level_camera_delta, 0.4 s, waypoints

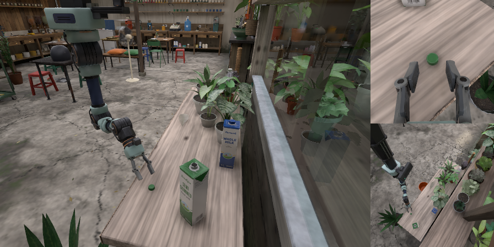R -162 587 633, 49 64 -59, -77 0 -64, 45. Base. Camera 1449, 0 48 88, 100 -1 0

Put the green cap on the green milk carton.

R524533472500500501500
